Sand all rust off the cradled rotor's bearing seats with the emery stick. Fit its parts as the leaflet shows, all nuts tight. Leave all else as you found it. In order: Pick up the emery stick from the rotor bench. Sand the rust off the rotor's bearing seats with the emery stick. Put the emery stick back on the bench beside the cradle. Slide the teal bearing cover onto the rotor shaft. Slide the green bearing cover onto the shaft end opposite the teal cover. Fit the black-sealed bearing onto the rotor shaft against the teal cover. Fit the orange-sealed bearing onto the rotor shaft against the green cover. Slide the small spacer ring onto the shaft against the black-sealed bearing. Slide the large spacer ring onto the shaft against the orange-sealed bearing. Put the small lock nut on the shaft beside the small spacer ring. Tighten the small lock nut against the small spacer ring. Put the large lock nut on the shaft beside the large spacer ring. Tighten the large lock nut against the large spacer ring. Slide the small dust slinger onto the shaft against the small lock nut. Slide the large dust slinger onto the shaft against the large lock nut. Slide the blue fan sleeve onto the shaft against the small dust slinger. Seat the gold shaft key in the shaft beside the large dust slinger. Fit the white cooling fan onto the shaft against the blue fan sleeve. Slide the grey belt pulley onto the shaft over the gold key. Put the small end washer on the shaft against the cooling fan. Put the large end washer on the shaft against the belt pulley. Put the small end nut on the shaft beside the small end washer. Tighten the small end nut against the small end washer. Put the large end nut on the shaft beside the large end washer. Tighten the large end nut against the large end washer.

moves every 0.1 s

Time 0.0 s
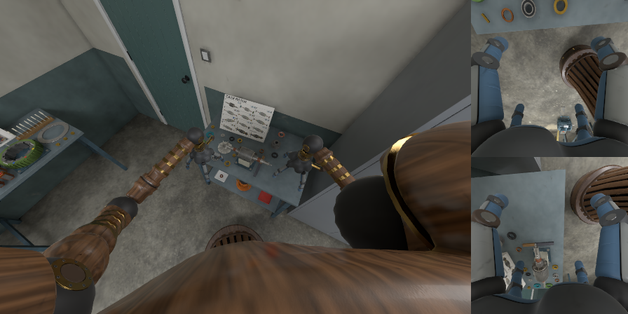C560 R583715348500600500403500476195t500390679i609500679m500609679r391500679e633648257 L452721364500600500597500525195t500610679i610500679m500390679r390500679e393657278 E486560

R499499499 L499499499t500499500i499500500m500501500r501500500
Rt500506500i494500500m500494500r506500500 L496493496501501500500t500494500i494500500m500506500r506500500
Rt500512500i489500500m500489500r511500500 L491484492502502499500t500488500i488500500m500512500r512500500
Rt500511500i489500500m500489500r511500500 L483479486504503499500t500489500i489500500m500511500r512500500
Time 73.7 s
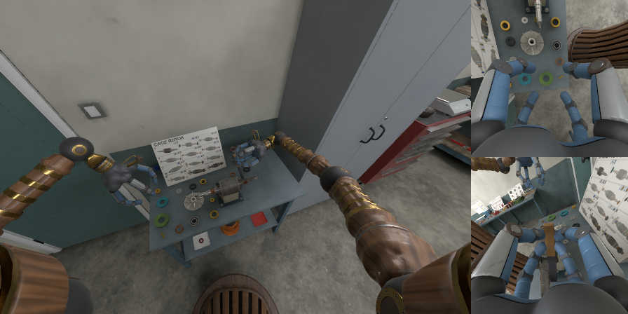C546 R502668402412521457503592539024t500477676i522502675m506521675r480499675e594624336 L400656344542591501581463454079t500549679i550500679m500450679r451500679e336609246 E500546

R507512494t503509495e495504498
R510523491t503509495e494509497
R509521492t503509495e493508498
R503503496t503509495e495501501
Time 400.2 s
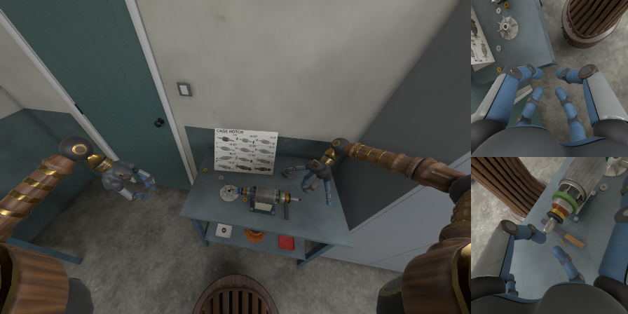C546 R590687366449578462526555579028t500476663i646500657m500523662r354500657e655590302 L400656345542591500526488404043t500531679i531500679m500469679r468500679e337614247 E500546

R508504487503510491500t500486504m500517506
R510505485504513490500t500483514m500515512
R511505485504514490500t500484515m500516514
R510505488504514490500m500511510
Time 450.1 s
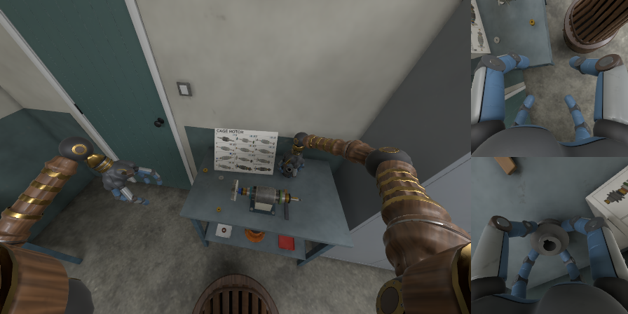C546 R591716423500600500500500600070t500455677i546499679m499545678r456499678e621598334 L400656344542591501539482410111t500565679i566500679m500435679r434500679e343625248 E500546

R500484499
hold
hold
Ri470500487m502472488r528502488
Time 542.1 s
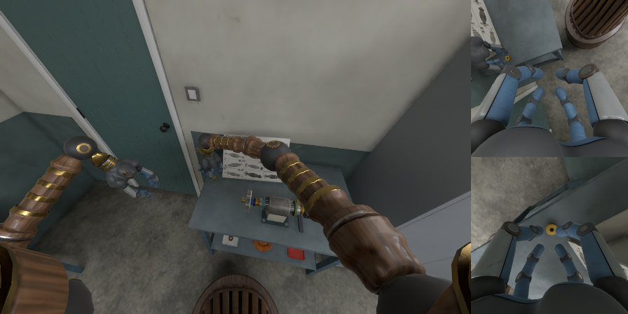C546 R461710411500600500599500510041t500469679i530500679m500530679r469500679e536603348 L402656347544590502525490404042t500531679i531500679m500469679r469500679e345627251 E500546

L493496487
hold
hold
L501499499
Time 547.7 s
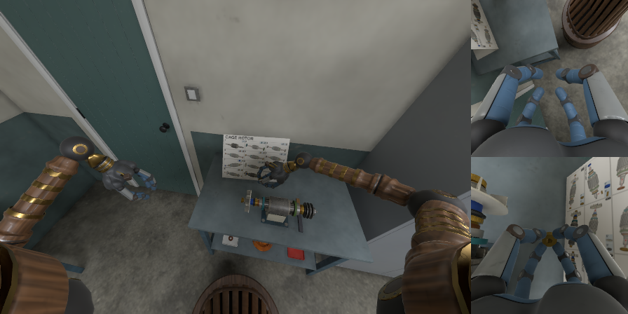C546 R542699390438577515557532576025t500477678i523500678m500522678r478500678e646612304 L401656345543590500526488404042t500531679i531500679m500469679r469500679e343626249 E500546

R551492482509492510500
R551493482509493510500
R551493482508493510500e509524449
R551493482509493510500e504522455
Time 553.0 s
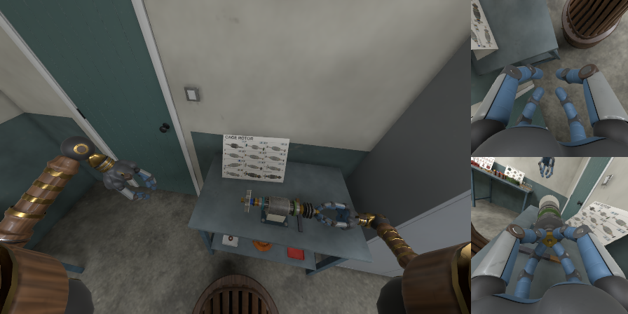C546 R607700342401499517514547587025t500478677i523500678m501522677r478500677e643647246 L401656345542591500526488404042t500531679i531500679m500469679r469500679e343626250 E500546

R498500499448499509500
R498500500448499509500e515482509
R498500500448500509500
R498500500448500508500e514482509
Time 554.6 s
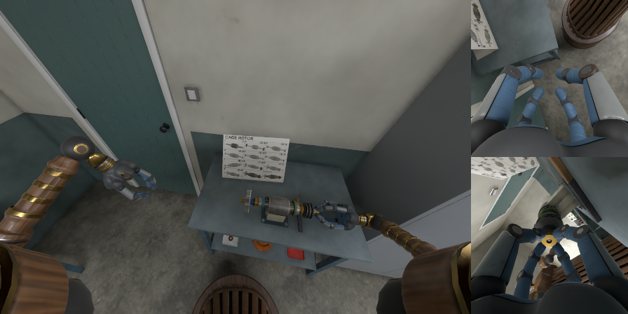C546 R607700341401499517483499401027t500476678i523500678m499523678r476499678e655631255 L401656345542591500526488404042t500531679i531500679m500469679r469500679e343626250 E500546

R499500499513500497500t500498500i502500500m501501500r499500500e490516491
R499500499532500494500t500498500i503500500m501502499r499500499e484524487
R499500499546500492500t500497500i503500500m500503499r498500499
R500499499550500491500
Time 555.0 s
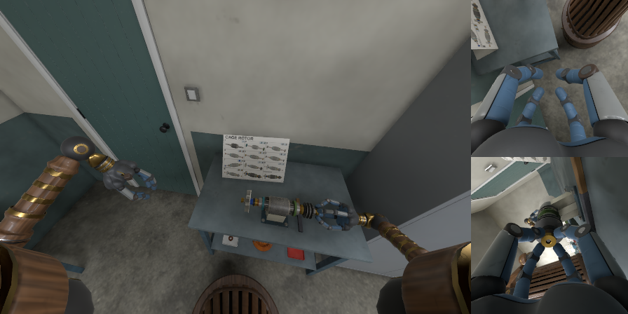C546 R607700342401500516485541410032t500474678i526500678m500526677r473499678e649640250 L401656345543591500526488404042t500531679i531500679m500469679r469500679e343626250 E500546

R501499499551500491500m500501500r499501499e487517494
R500499499551500491500t500499500i502500500m500501501r498501500
R500499499550500491500t500498500i502500501m500502501r498501501e486515497
R499499499550500492500i502500501
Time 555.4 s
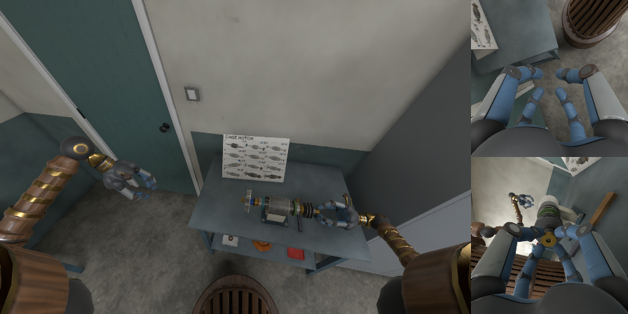C546 R607700341401500516493590456036t500472678i528500678m500528678r472500677e643647246 L401656345542591500526488404042t500531679i531500679m500469679r469500679e343626250 E500546

R499500499549500492500t500498501i502500501m500502501r498500501e490510501
R499500499545500492500
R501499499542500492500e492508500
R500499499544500492500
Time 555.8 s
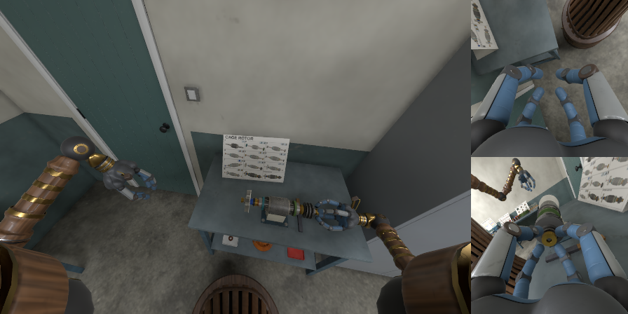C546 R607700341401500516506594534040t500470679i530500679m500529679r470500678e639652245 L401656345543591500526488404042t500531679i531500679m500469679r469500679e343626250 E500546

R499499499548500492500e488511502
R499499499550500492500
R500500500550500491500e489510504
R499500500550500491500
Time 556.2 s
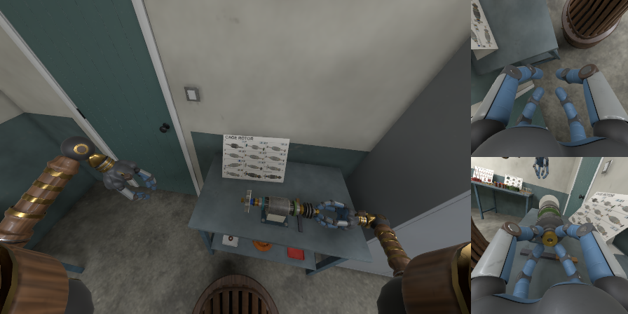C546 R607700342401499517515545588040t500470679i530500679m500529679r470500678e633657246 L401656345542591500526488404042t500531679i531500679m500469679r469500679e343626250 E500546

R500499499549500491500e490509504
R500499499548500491500
R500499499548500491500e491507504
R499500499548499491500
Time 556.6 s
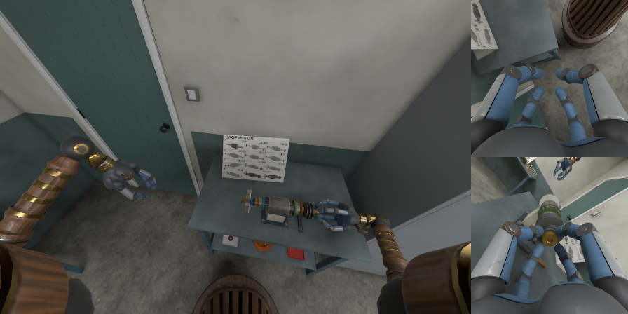C546 R607700342401500517516471594040t500470679i530500679m500529679r470500678e628661246 L401656345542591500526488404042t500531679i531500679m500469679r469500679e343626250 E500546

R499500499548499491500e492506505
R499499499535500494500
R500499499516500497500
hold
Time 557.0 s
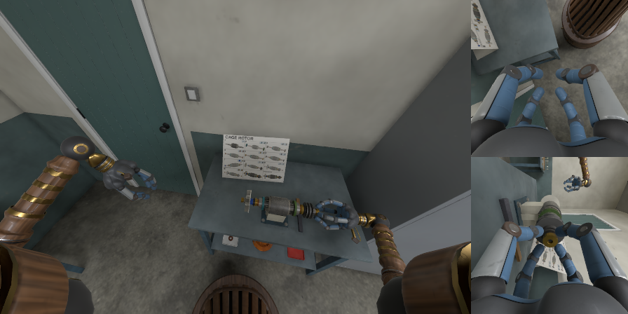C546 R607700341401500516511428568040t500470679i530500679m500529679r470500678e625663247 L401656345543591500526488404042t500531679i531500679m500469679r469500679e343626250 E500546

hold
R501499499520500497500
R500499499540500493500t500503499i498500500m500498500r501500500e494504503
R499500499547500492500t500508499i493500500m500493500r507500500
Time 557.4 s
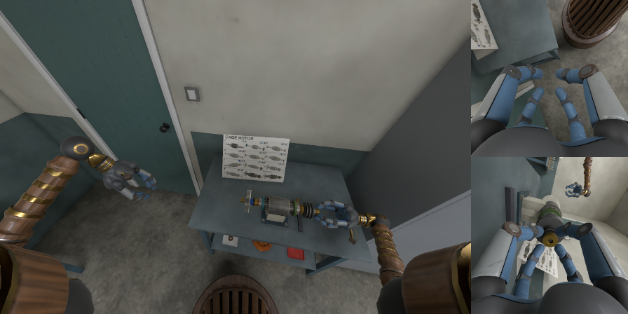C546 R607700342401500516507410543039t500470679i529500679m500529679r470500678e624664248 L401656345542591500526488404042t500531679i531500679m500469679r469500679e343626250 E500546

R500499499547500492500t500512500i489500500m500489500r511500500e494504504
R500499499532500494500t500503500i498500499m500498499r503500500
Rt500502497i493500495m501491494r506500495
R499500499500500500500t500509492i483499489m502481488r516501489
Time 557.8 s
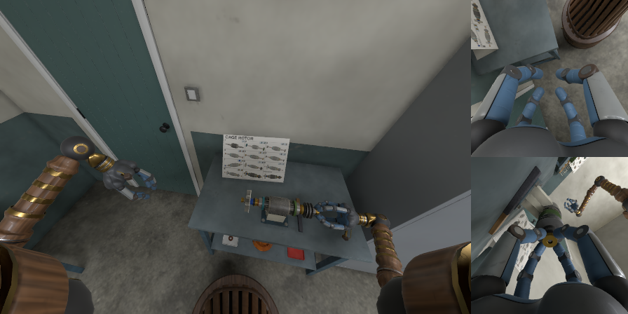C546 R607700341401500516500400498028t500477678i524500678m499525679r475500678e622665248 L401656345543591500526488404042t500531679i531500679m500469679r469500679e343626250 E500546

R500500499496500501500t500513491i478500487m501476485r522501486
R501500499481500504500t500514492i477500487m500475485r523501487e513491497
R501500499463500507500r522500487e518487495
R502500499453500508500
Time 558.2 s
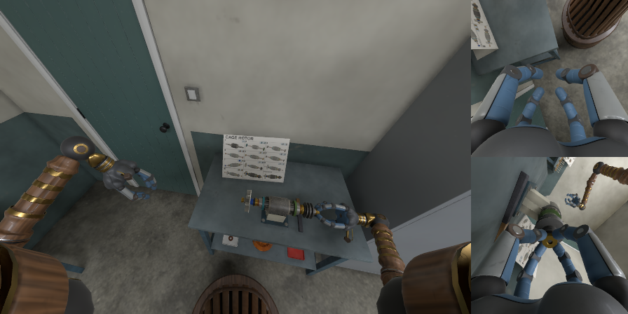C546 R606700342401499516505404527025t500479676i522500677m500524677r477500676e626663247 L401656345543590500526488404042t500531679i531500679m500469679r469500679e343626250 E500546

R502500499451500508500e511492498
R502500499451500508500t500513493i478501487
R502500499451500508500e512491498
R502500499451501509500
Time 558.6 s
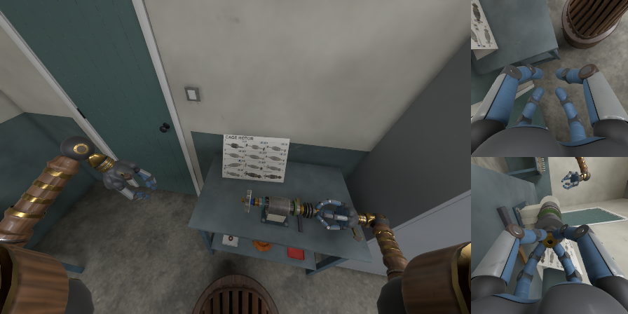C546 R607699342401500516513448584025t500479676i522500677m500523677r477500676e630659246 L401656345543590500526488404042t500531679i531500679m500469679r469500679e343626250 E500546

R501501499451501509500e512490499
R501501499451500509500
R502501500450500508500e514488501
R502501500449500508500
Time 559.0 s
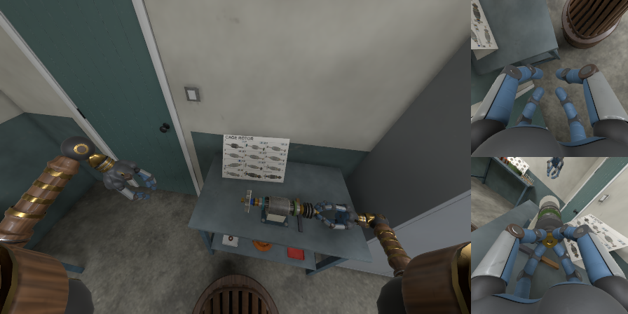C546 R606700342401499516516521597025t500478676i522499677m500523677r478499676e635655246 L401656345543590500526488404042t500531679i531500679m500469679r469500679e343626251 E500546

R501501499448500509500e514487501
R501501499450500509500
R501501499454500508500
R501501499457500507500t500514492m498477487r521501488
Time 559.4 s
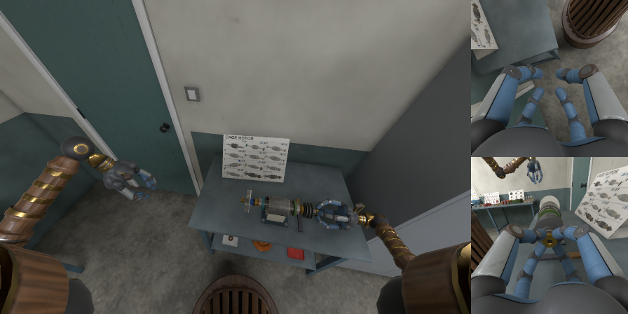C546 R606699342401499516509577563025t500478677i522499677m500523677r478499676e640650246 L401656345543590500526488404042t500531679i531500679m500469679r469500679e343626250 E500546

R501501499455500507500
R501501499451500508500
R501501499449500508500e515484505
R501501499449500508500
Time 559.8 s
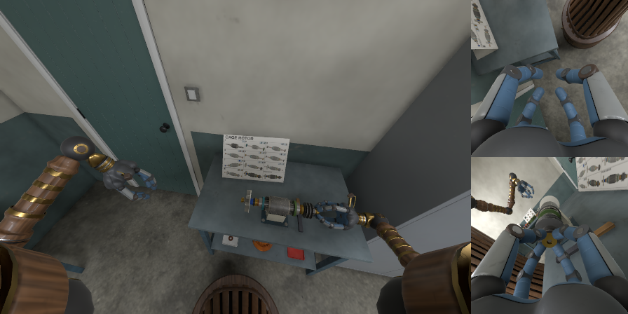C546 R606699342401499516499600498025t500478677i522499677m499523677r477499676e645645247 L401656345543590500526488404042t500531679i531500679m500469679r469500679e343626250 E500546

R501501498449500508500e515481508
R501501498449500509500
R501501498448500509500e513481511
R501501499448500508500
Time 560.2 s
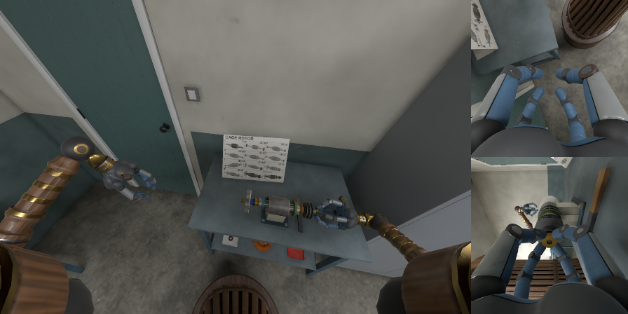C546 R606700342401499516487570429025t500478677i522499676m498523677r477498677e651638251 L401656345543590500526488404042t500531679i531500679m500469679r469500679e343626250 E500546

R501500499449499508500e513480513
R501500498451500508500t500512493i483501490m501482490r518502490
R501500498468500505500t500505498i493500497m500493497r507501497
Rt500499500i501500500m500501500r499500500
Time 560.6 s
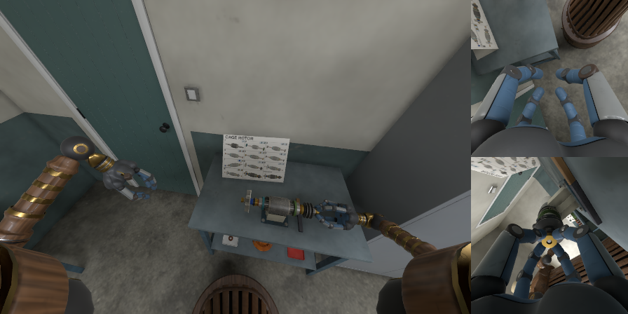C546 R606700342401500517483500401025t500478677i522500677m498523677r476498677e655631254 L401656345543591500526488404042t500531679i531500679m500469679r469500679e343626250 E500546

R501500498500500500500t500499500i501500500e496506499
R501500499505500499500t500498499i502500499m500501499r499500499e492512495
R500500499522500496500t500498499m500502499r499500499e486522488
R500499499540500493500i502500500
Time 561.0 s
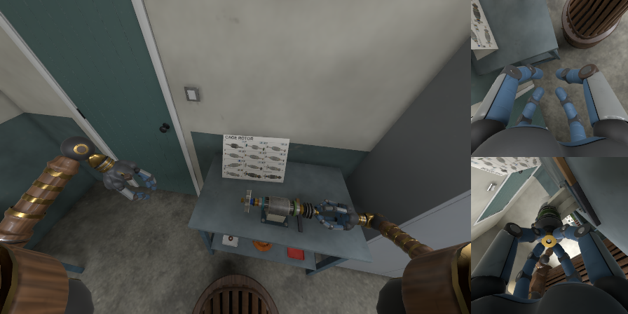C546 R607700342401500516484514402030t500475676i524500676m498525677r474498677e652636251 L401656345542591500526488404042t500531679i531500679m500469679r469500679e343626250 E500546

R500499499549500492500m500501500
R499499499551500491500
R499500499551500491500t500499501i502500501m501502501r500501501e486517495
R500500499548500491500i502500501r499501501
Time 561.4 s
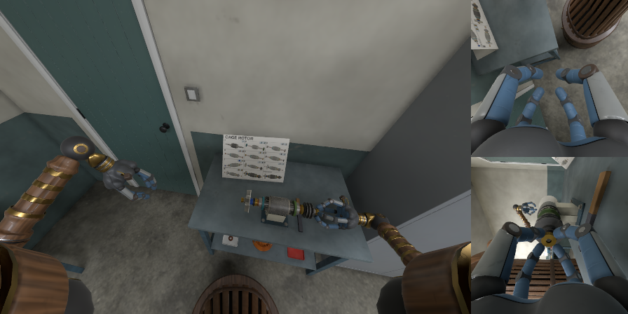C546 R607700342401500516490579440033t500473677i525500677m498526677r473498677e645645247 L401656345542591500526488404042t500531679i531500679m500469679r469500679e343626250 E500546

R500499499531500495500t500499501
R499499499512500498500i502500500
Rt500499501i502500501m500501501r499500501
Rt500498501i503500501m501502501r498501501
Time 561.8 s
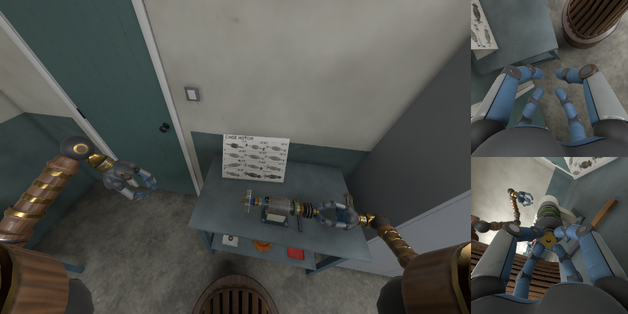C546 R607700341401500516494593465036t500472678i527500677m499528678r473499678e643647246 L401656345542591500526488404042t500531679i531500679m500469679r469500679e343626250 E500546

R500499500502500500500r498501501
R500499499519500497500e496504502
R500499499539500493500t500499500r498500500
R500499499548500492500m500501500r499500500
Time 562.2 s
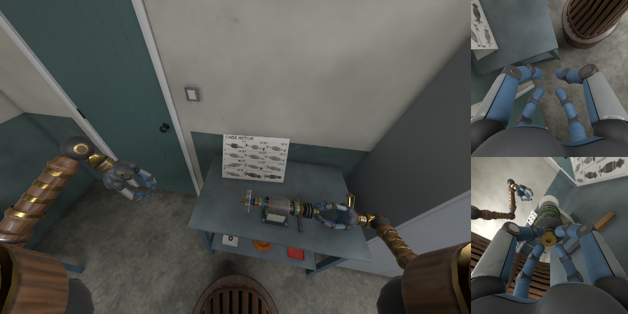C546 R607700341401500516499600494039t500471678i529500678m500529679r471500679e641650246 L401656345542591500526488404042t500531679i531500679m500469679r469500679e343626250 E500546

R499500499550500491500e486513501
R499500499551500491500
R500499499551500491500e488511503
R499500499550500491500
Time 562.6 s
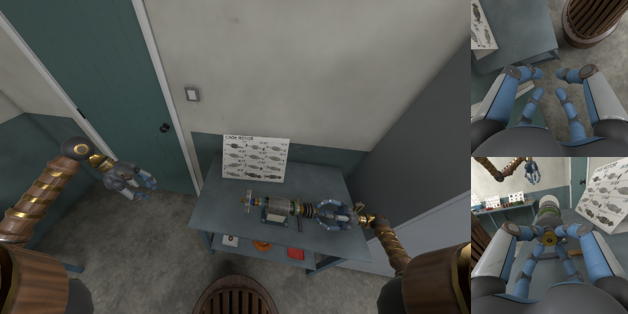C546 R607700342401500517511575565040t500470678i529500678m500530679r470500678e634656245 L401656345543591500526488404042t500531679i531500679m500469679r469500679e343626250 E500546

R499500499549500491500e490509503
R499499499548499491500
R500499499548499491500
R500499499548500492500e490508504
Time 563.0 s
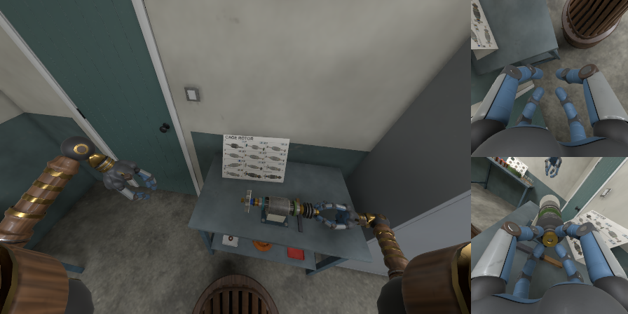C546 R607700342401500516516510598040t500470678i529500678m500530679r470500678e629660246 L401656345542591500526488404042t500531679i531500679m500469679r469500679e343626250 E500546

R500500499548500492500
R500500499548500491500e492506504
R499499500548500491500
R500499499548500491500e493505504
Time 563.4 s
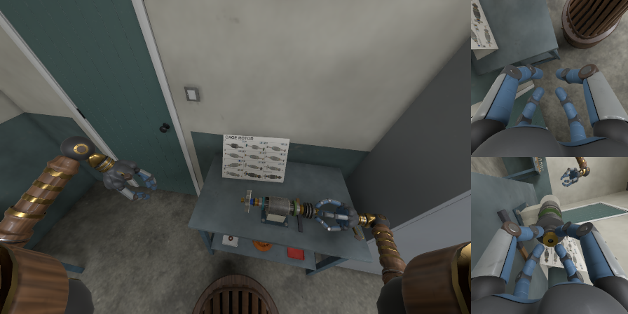C546 R607700342401500516513439578040t500470678i529500678m500530679r470500678e625663247 L401656345542591500526488404042t500531679i531500679m500469679r469500679e343626250 E500546

R500500499548500492500
R500499499548500492500t500504500i496500500m500496500r504500500
R499499499548500491500t500510500i491500500m500490500r510500500e494504503
R500499499540500492500t500509500m500491500r508500500
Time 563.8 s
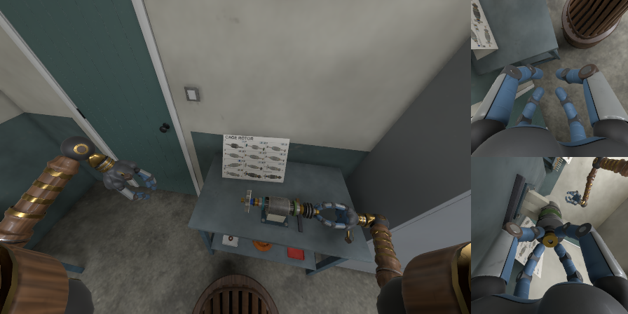C546 R607700342401499516505404526036t500472678i528500678m500528679r472500679e621665249 L401656345542591500526488404042t500531679i531500679m500469679r469500679e343626250 E500546

R501499499521500496500t500503498i494500497m500494497r506500497
Rt500507494i487500491m501485490r514501491
R499500499498500500500t500513491i479500486m501477485r522501486
R500500499489500502500t500514491i477500486m501476485r523501485e508495498
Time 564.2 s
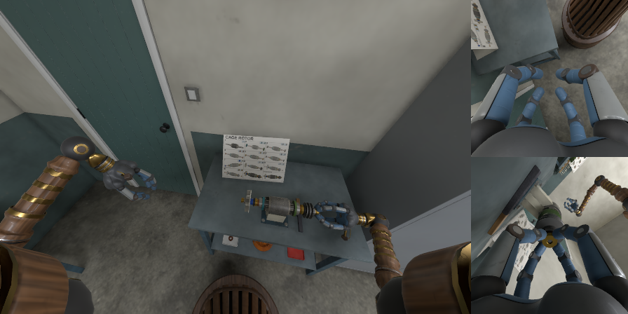C546 R606700342401500516500400499025t500478676i522500677m499524677r477499677e621666249 L401656345543590500526488404042t500531679i531500679m500469679r469500679e343626250 E500546

R501500499471500505500t500514492m501476486r524501486e516490495
R502500498457500508500r523501486
R502500498452500509500i477500486e512492497
R502500499451500509500r523500486
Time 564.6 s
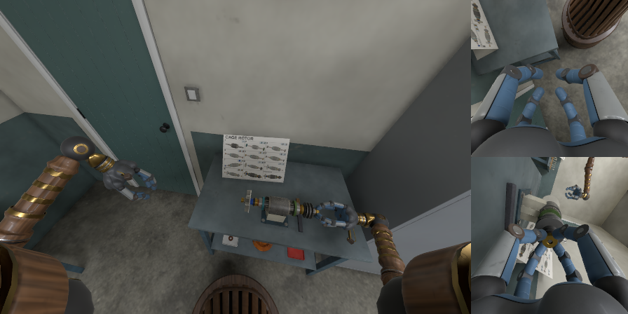C546 R606700342401499516509415552025t500479676i522499677m500523677r478500677e626662247 L401656345543590500526488404042t500531679i531500679m500469679r469500679e343626250 E500546

R501500499451500508500e512491498
R502500499451500508500
R502500499450500509500e512490499
R502500499450500509500
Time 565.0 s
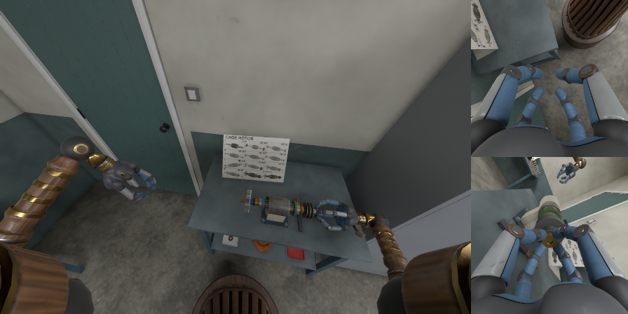C546 R606700342401499516516474595025t500479676i523499677m501523677r478500677e631659246 L401656345543590500526488404042t500531679i531500679m500469679r469500679e343626250 E500546

R502500499450500509500e513489499
R502500499449500509500i476502486m499476486r522500487
R502501499448500509500e514487500
R502501499449500508500
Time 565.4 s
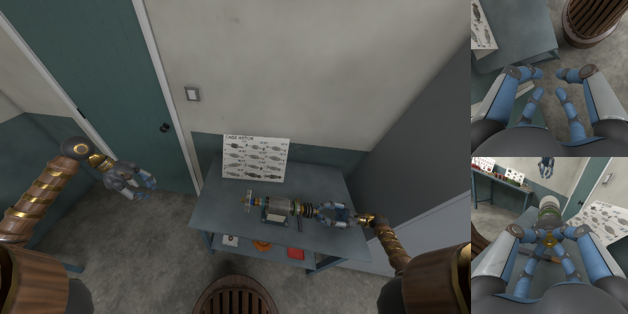C546 R606699342401499516513549586025t500479676i523499677m500523677r478500677e636654246 L401656345543590500526488404042t500531679i531500679m500469679r469500679e343626250 E500546

R502501499452500508500e514487502
R501501499456500507500
R502501499456500507500
R502501499453501508500
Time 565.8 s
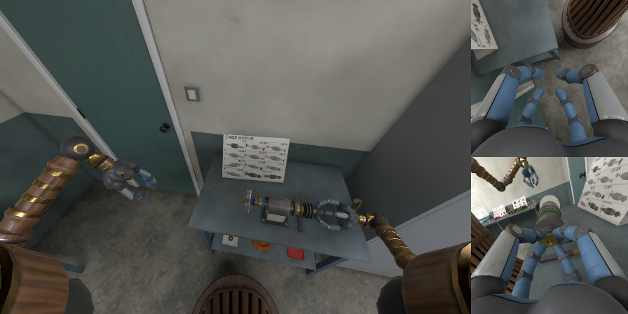C546 R606699342401499516505593535025t500478677i523499677m500523677r478499677e641649246 L401656345543590500526488404042t500531679i531500679m500469679r469500679e343626250 E500546

R501501499450501508500
R501501499448500509500
R501501499448500509500e514483508
R501501499448500509500
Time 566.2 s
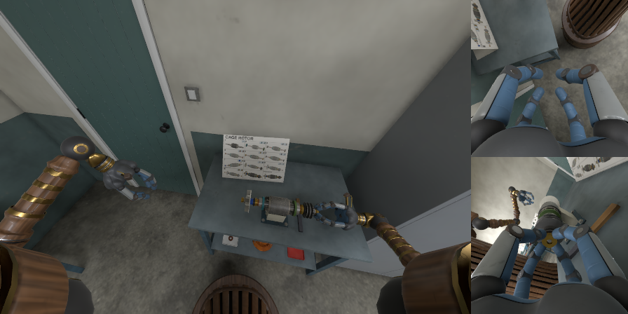C546 R606700342401499516493592461025t500478677i522499677m499522677r478499677e646644248 L401656345543590500526488404042t500531679i531500679m500469679r469500679e343626250 E500546

R501501499458500507500
R501501499478500503500
hold
hold
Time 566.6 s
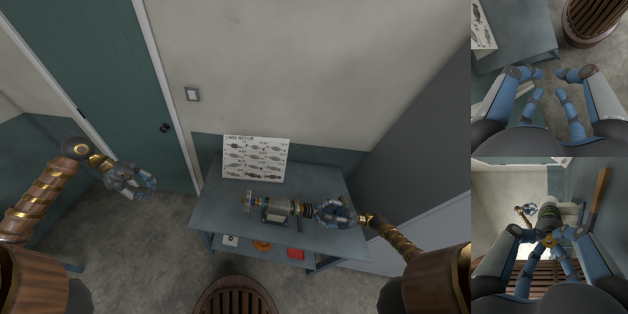C546 R606700342401499516488570429025t500478677i522499676m499522677r477498677e649641249 L401656345543590500526488404042t500531679i531500679m500469679r469500679e343626250 E500546

R501501498478500503500e508490506
R501501498457500507500
R501501499449500509500i477501486m501478487e514481513
R501501499452500508500t500511494i483500490m501483491r518501490
